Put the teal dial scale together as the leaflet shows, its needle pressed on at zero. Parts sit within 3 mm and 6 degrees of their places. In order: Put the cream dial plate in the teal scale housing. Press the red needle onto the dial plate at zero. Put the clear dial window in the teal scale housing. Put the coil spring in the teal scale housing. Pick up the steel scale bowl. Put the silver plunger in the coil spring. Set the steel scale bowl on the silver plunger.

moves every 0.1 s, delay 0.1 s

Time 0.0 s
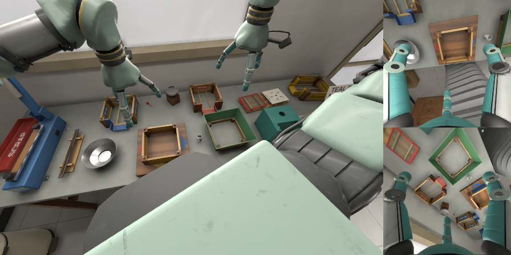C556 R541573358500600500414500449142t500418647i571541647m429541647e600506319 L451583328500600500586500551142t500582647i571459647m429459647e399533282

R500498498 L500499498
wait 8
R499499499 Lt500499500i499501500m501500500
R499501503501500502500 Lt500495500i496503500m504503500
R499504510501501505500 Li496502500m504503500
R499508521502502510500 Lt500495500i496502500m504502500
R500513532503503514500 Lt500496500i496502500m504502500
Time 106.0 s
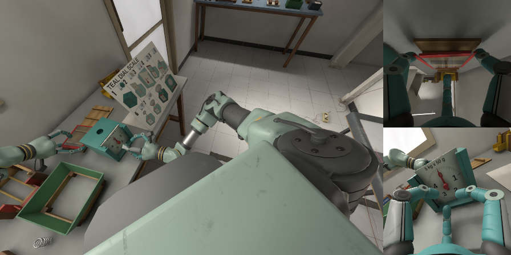C556 R425641319403501526515584553035t500475633i522513633m478512632e525598339 L351645326512573567408534480089t500566647i556458647m481489642e374599222

Li481530500
hold
hold
R502496500500500498500t500496500i503502500m496502500 L502494500
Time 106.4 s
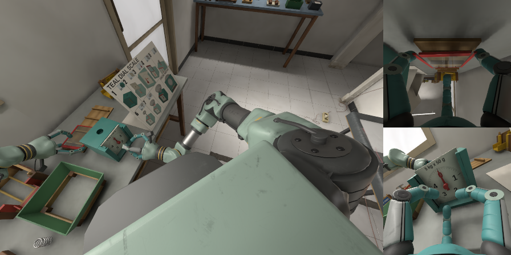C556 R425641319403501526515584553035t500475633i522513633m478512632e525598339 L351645326512573567408534480090t500566646i557459646m481489642e374599222

R503493500499501496500 L502488500
R504488500498503492500m497502500 L503478500499501501500
R505484499497504488500 L505469501498502502500i480530500
R506479499497505484500 L508457502497504505500
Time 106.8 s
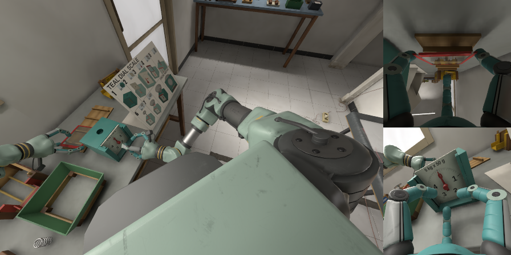C556 R425640319404507528521583551042t500471633i525515633m475514633e526596340 L352642327512573567408534480090t500566646i558459646m481489642e373598222

R508476499497505481500 L513447504496506508500
R509475499497505480500 L520439506494510511500
R509474499496505479500 L526435506492512514500
R510475499496505479500 L532434506490514516500
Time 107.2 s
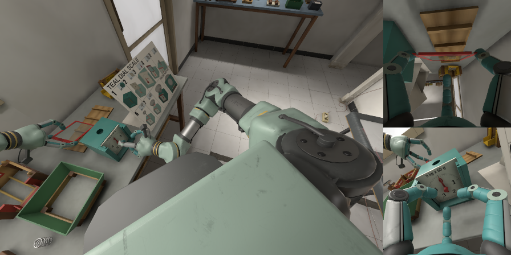C556 R427633320409526533540579547042t500471633i525515633m475514633e526588345 L355626328511577562404525486090t500566646i559460646m481489642e369590223

R510475500496505479500 L537436505489515517500
R512475500496505480500 L542439503489515517500
R513474500496504480500 L547444501489515517500
R515472501496504479500 L551449498488515517500
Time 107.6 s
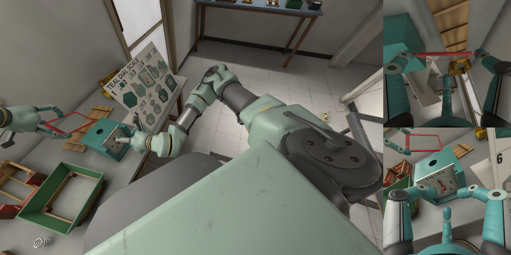C556 R430626320419547536559570541042t500471633i525515633m475514633e522576348 L367607329505585552400506500090t500566646i559460646m481489642e365576229

R517471502495503479500 L555455496488515517500
R520468504495503478500 L557461494488514517500
R523467505494502478500 L557467493488514517500
R527463506494501478500 L557472492488514518500i479530500
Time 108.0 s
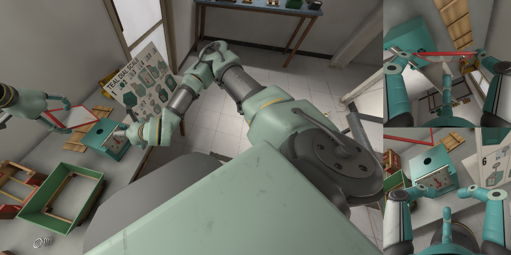C556 R436618321433566535575557535042t500471633i525515633m475514633e518560351 L383593328495591540402488516090t500566646i559460646m481489642e364562239

R531461508493500478500 L556477491487514518500
R535458510492499478500 L553482490488514518500
R537457512491499478500 L550486490488514517500
R538457513490498479500 L546491490488515517500
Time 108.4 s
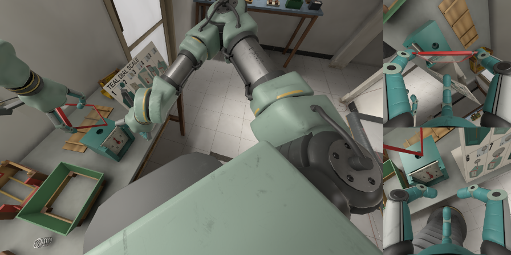C556 R446606324451582530586539532042t500471633i525515633m475514633e521536351 L400587325482594530410472533090t500566646i560460646m481489642e369549251

R537458512489498480500 L543494491488516517500e527464535
R535458512489498481500 L538497491489516517500e528465532
R533459512489498481500 L533499492489516516500e528469529
R532459512489498481500 L528502492490516516500
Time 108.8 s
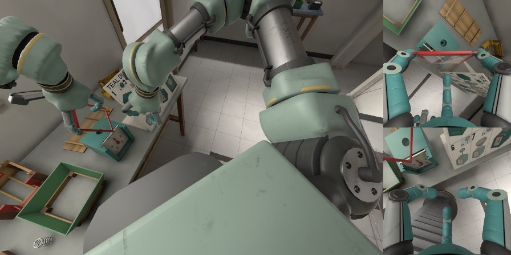C556 R457594328470593519592523530042t500471633i525515633m475514633e532517348 L412585322469592522423462552090t500566646i560460646m481489642e377537262

R531461511488498481500 L525504493490517516500
R528463509488498482500 L521506494491517516500e529475522
R524467508489498484500 L517507494491517516500e529476520
R519474506492498487500 L513508494491517516500
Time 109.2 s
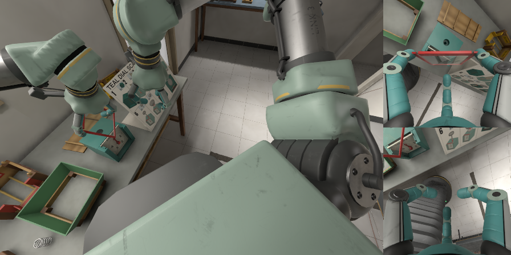C556 R467582332489599507595508530042t500471633i525515633m475514633e540508344 L420587320457588519442456569090t500566646i560460646m481489642e385529270

R513482504494499491500 L510508495491518516500
R508489501497499494500e498500500 L508509495491518516500
L506510496491518516500
L504511497491517516500
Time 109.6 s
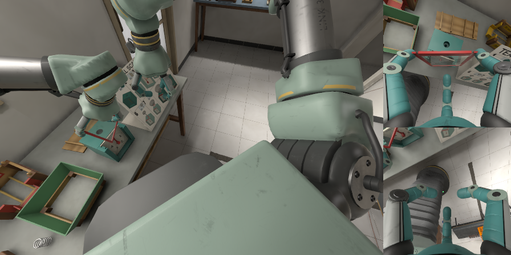C556 R472576333499600500595501532042t500471633i525515633m475514633e541504342 L422590319445581520465455582090t500566646i560460646m481489642e394522275

L503510497491517516500
L502509497492515515500
L501508497493513513500
L500507498494510510500
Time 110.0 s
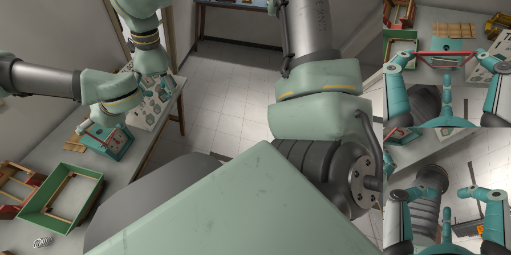C556 R472576333500600500595500532042t500471633i525515633m475514633e541505343 L423593318436573524488460591090t500566646i560460646m481489642e402520280

L500505498496507507500i478531500
L499502498498504504500
L500500498499502502500
hold
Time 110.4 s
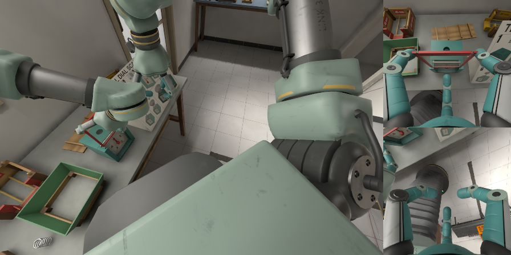C556 R472576333500600500595500532042t500471633i525515633m475514633e541505343 L423595318432569526498463593091t500566646i560461646m481489642e406519282

hold
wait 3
R498499498 L498499498
hold
hold
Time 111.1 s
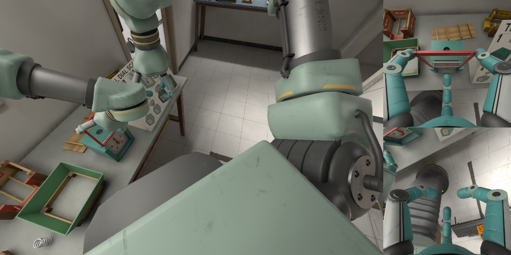C556 R472576333500600500595500532042t500471633i525515633m475514633e541505343 L423595318432569526499464593091t500566646i560461646m481489642e406519282

hold
hold
hold
hold
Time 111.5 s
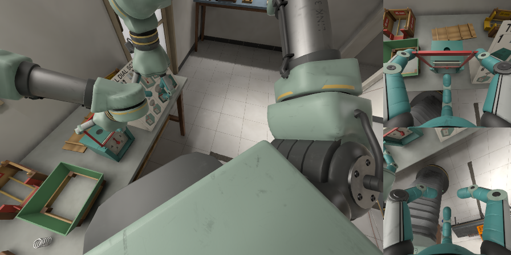C556 R472576333500600500595500532042t500471633i525515633m475514633e540505343 L422595318432569526499464593091t500566646i560461646m481489642e406519282

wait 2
L500500499
L500502499
L499504500500501499500
L499505500
L498506500500501498500
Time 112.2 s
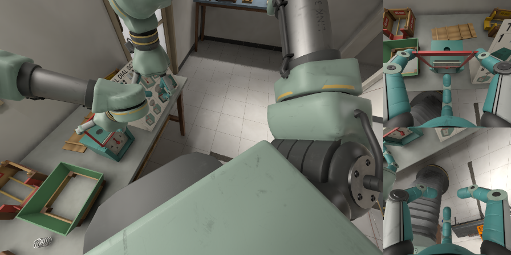C556 R472576333500600500595500532042t500471633i525515633m475514633e540505343 L422596318432569526499464593091t500566646i560461646m481489642e406519282

L499506500
L499506500
L500506500500500499500
L500507499
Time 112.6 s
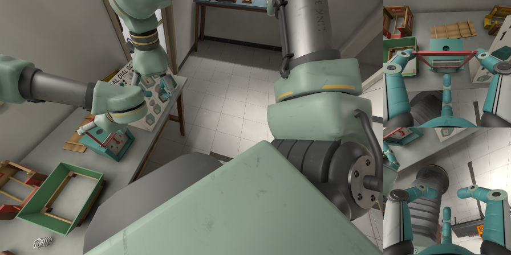C556 R472576333500600500595500532042t500471633i525515633m475514633e540505343 L422598319434570526499464593091t500566646i560461646m481489642e405521282

L500507499e499502501
L500506499e502501502
L500504499e504499502
L500502498
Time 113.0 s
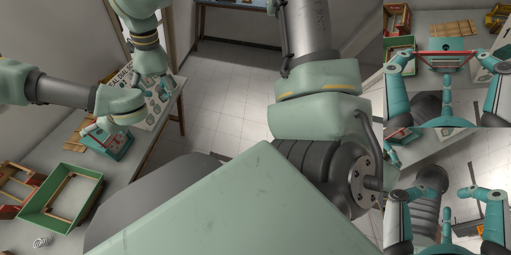C556 R472576333500600500595500532042t500471633i525515633m475514633e540505343 L422601319434570526499464593091t500566646i560461646m481489642e405522283

hold
hold
hold
L500504499
L500510499
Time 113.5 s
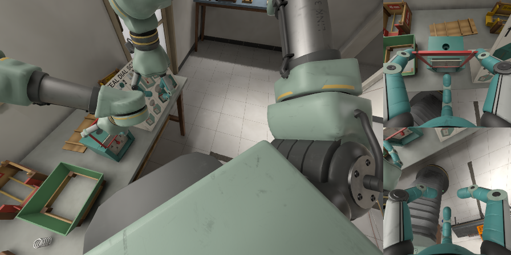C556 R472576333500600500595500532042t500471633i525515633m475514633e540505343 L422601319434570526499464593091t500566646i560461646m481489642e405522283

L500521499
L500529499
L500537498
L500541499
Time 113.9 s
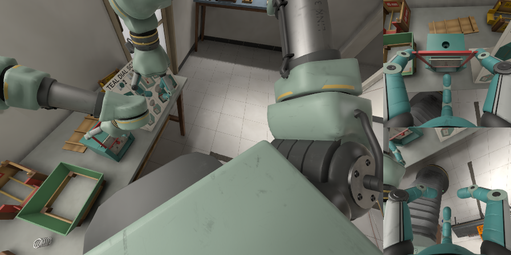C556 R472576333500600500595500532042t500471633i525515633m475514633e540505343 L422607319434570526499464593091t500566646i560461646m481489642e406526285

L500542498
L500540498
L500534498
L500527498t500484501i479520502
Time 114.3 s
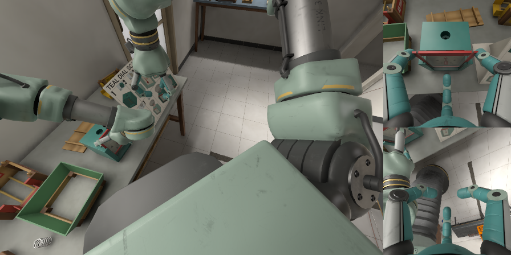C556 R472576333500600500595500532042t500471633i525515633m475514633e540505343 L422620319434570526498464593091t500566646i560461646m481489642e407537288

L500518499t500495501i494507502
L500511499t500501500i501500500m499500500
Lt500502500i503500500m498499500
Lt500503499i504500500m497498500
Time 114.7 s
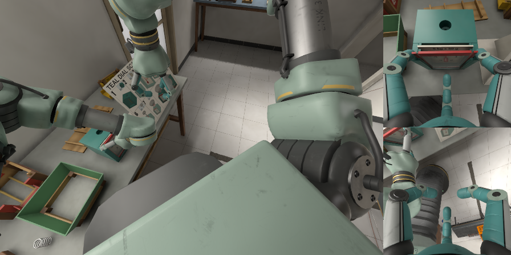C556 R472576333500600500595500532042t500471633i525515633m475514633e540505343 L422628319434570526498464593092t500568646i560459646m481489642e408543289

Lt500504499i504499500m496497500
Lt500508499i509498500m479488503
Lt500514500i507500501m464479505
Lt500507502m457476504
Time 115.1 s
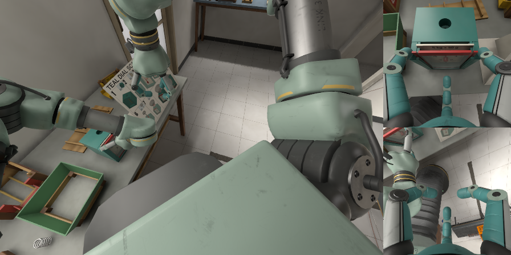C556 R472576333500600500595500532042t500471633i525515633m475514633e540505343 L422628319434570526499464593106t500573645i567457646m474484643e408543289

Lt500504501m470483501
Lt500501500i500501500m484491498
Lt500501500i500501500
Lm497498499
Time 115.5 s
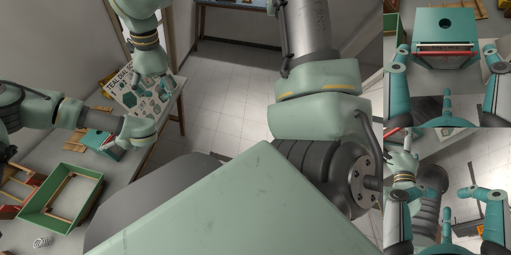C556 R472576333500600500595500532042t500471633i525515633m475514633e540505343 L422628319434570526499464593142t500582646i571458647m432461647e408543289

R500500498500502500500
R499502499500504501500 Lt500499500
R497507500500507501500 L500497498
R495513502501512502500 L502493498
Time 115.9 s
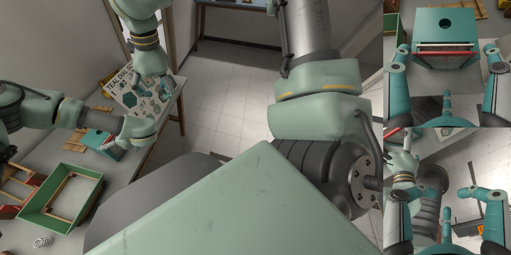C556 R472577333500600500595500530042t500471633i525515633m475514633e540505343 L422628319434570526499464593142t500582647i571459647m429459646e408543289

R493519503502516503500 L504486497
R491523504502521503500 L507476496
R491525504502523504500 L509465495
R491526504501525504500 L509454495
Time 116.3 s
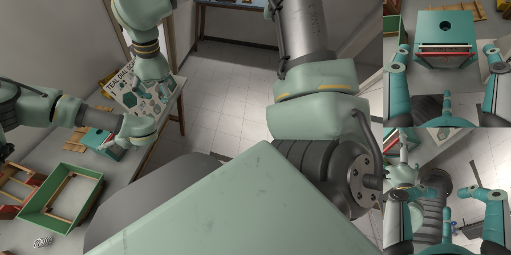C556 R470582334497600502599503515042t500471633i525515633m475514633e539507344 L423625318434570526499464593142t500582646i571459647m429459646e408541289

R491525504501526504500e490508503 L508447496
R491523504501526504500e489506502 L506446496
R492522504501526504500e489504501 L503452497
R492520503501526504500 L501462497
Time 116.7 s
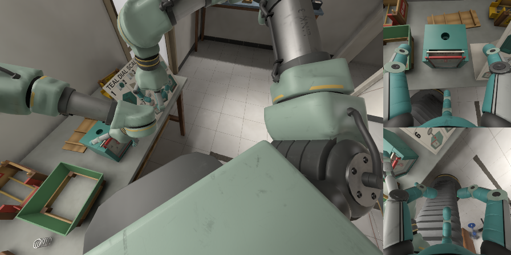C556 R467590336494600504599507487042t500471633i525515633m475514633e536509345 L426610317434570526499464593142t500582646i571459647m429459646e409529287

R493518502500526503500 L500475498
R493517502500526503500 L500486499
R494515502500526502500
R494514502499526502500
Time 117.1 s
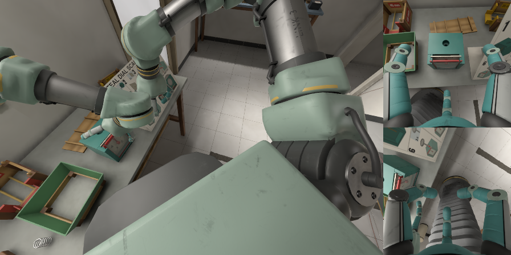C556 R464597338492599506591510460042t500471633i525515633m475514633e533510345 L426601317434570526499464593142t500582646i571459647m429459646e409521285

R494512502499525502500
R494511502498525501500
R493510502498526501500
R493510502497526500500
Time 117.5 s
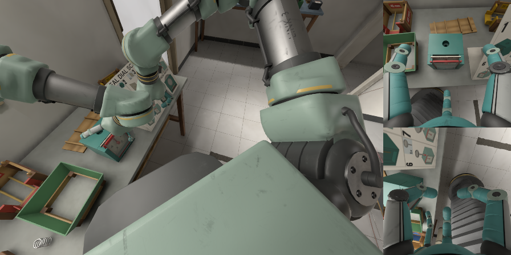C556 R462601339491599507576511436042t500471633i525515633m475514633e529510345 L426600317434570526499464593142t500582646i571459647m429459646e409521284

R492509502497526500500
R493509503497526499500e487510502
R492509503497525499500
R492509503496525498500
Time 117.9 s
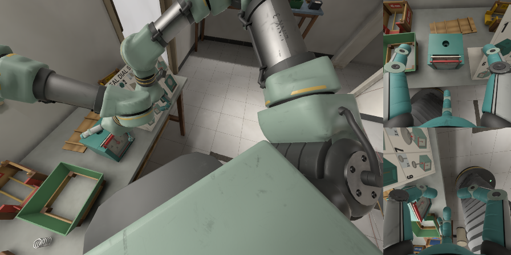C556 R460605340494600506555509417042t500471633i525515633m475514633e525511344 L426600317434570526499464593142t500582646i571459647m429459646e409521284

R491508503496525498500e488516504
R491508504496526498500e487517504
R491508503496525498500
R492507504497522498500
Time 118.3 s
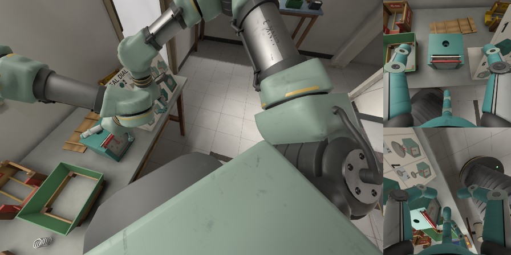C556 R457608341497600503530504405042t500471633i525515633m475514633e521515345 L426600317434570526499464593142t500582646i571459647m429459646e409521284

R494506503497518498500e490513502
R495504502498514498500e493514503
R497502500499509499500e497514504
hold
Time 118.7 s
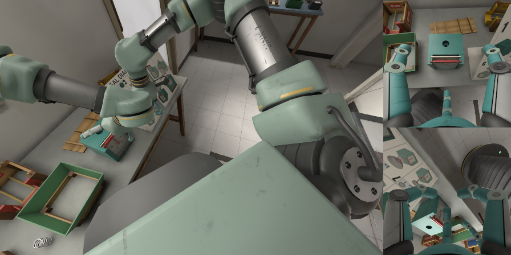C556 R455610343499600500508500400042t500471633i525515633m475514633e518518345 L426600317434570526499464593142t500582646i571459647m429459646e409521284

hold
R500499499
hold
hold
B499501503
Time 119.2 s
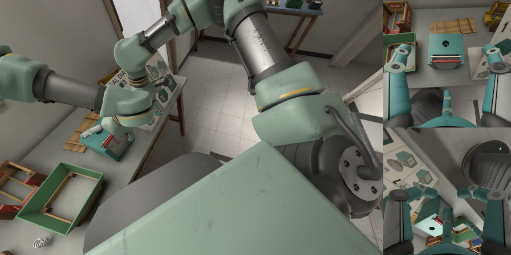C556 R455611343500600499504499400042t500471633i525515633m475514633e518520346 L426600317434570526499464593142t500582646i571459647m429459646e409521284

B497505511
B493511524
B489517537
B485522549
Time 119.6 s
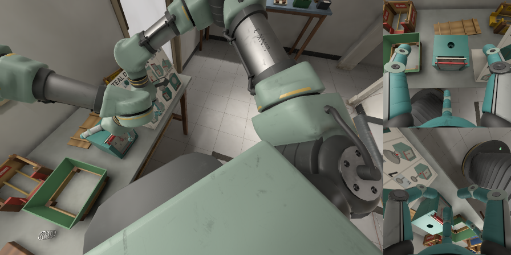C557 R454611342499600499504499400042t500471633i525515633m475514633e519520345 L426600317434570526499464593142t500582646i571459647m429459646e409520285

B481526560
B478530569
B476533575
B475534579
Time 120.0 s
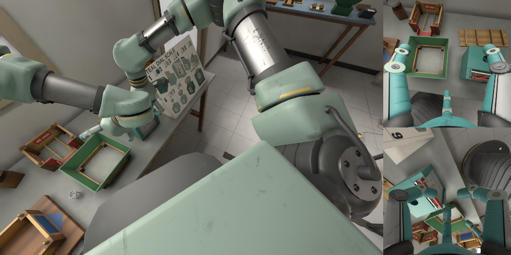C556 R455611342500600499504499400042t500471633i525515633m475514633e522519347 L426600317434570526498464593142t500582646i571459647m429459646e411520288

B474535582
B474535583
B474535580
B476533576
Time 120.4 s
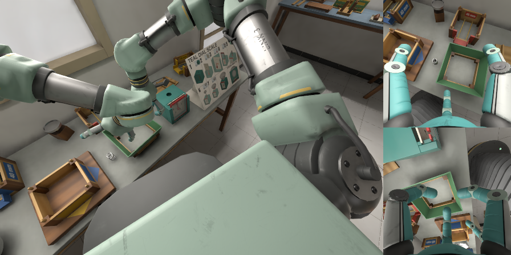C556 R455611343500600499504499400042t500471633i525515633m475514633e523520347 L426600317434570526499464593142t500582646i571459647m429459646e412520289

B478530570
B481526561
B484522551
B488517539
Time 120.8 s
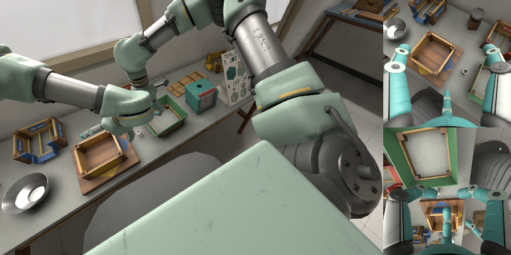C556 R455611343500600500504500400042t500471633i525515633m475514633e522520348 L426600318434571526499464593142t500582646i571459647m429459646e411521288

B492512527
B496506514
hold
hold
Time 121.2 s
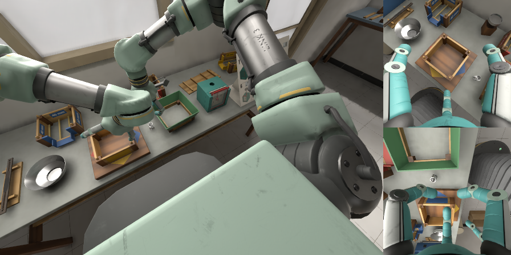C556 R455611343500600500504500400042t500471633i525515633m475514633e519520347 L426600318434570526499464593142t500582646i571459647m429459646e410521286

hold
hold
hold
hold
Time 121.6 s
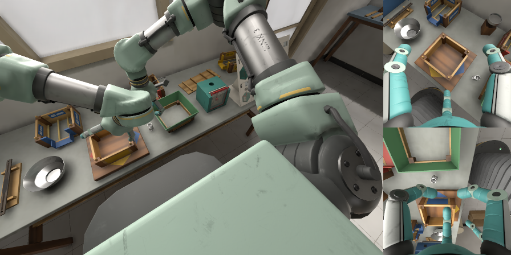C556 R455611343500600499504499400042t500471633i525515633m475514633e518520346 L426600317434570526499464593142t500582646i571459647m429459646e409521284

hold
L500499499
hold
hold
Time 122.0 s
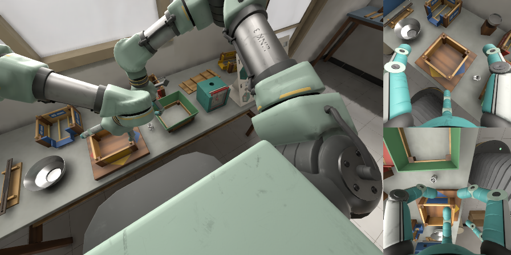C556 R455611343500600500504500400042t500471633i525515633m475514633e518520346 L426600317434570526499464593142t500582646i571459647m429459646e409521284

hold
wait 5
R498504500
R495510502
R490521506
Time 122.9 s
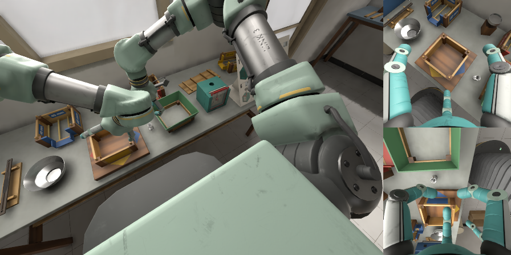C556 R455611343500600499504500400042t500471633i525515633m475514633e518520346 L426600317434570526499464593142t500582646i571459647m429459646e409521284

R486530509
R481541513
R478548515
R477548515501500500500
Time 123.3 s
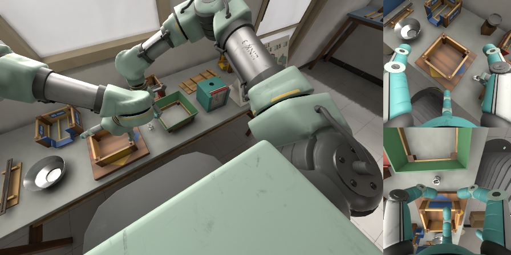C556 R450621346500600499504499400042t500471633i525515633m475514633e513527347 L426600317434570526499464593142t500582646i571459647m429459646e409521284

R479544513e476541496
R484534510e480532495
R489524506
R494513503
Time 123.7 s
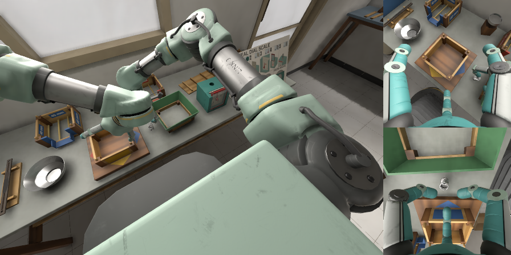C556 R444635351500600500504500400042t500471633i525515633m475514633e506541346 L426600317434570526499464593142t500582646i571459647m429459646e409521284

hold
hold
hold
hold
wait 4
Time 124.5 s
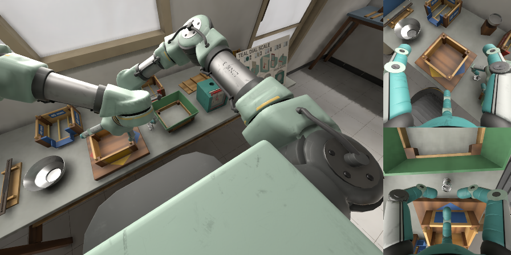C556 R442638352500600500504500400042t500471633i525515633m475514633e504544346 L426600317434570526499464593142t500582646i571459647m429459646e409520284

hold
R501498500
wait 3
R501504499
R501511499
R501521499
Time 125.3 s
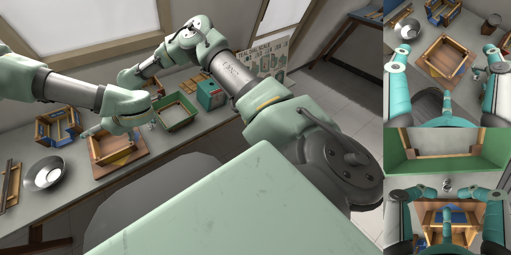C556 R443638352500600500504500400042t500471633i525515633m475514633e504544346 L426600317434570526499464593142t500582646i571459647m429459646e409520284

R500528499
R500530499
R500527499501500501500
R500519499
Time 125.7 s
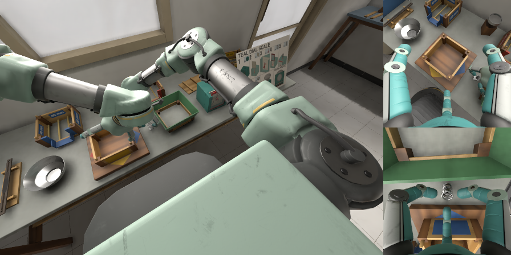C556 R443647352500600500504500400042t500471633i525515633m475514633e503550345 L426600317434570526499464593142t500582646i571459647m429459646e409520284

R501512498
hold
R501502498
hold
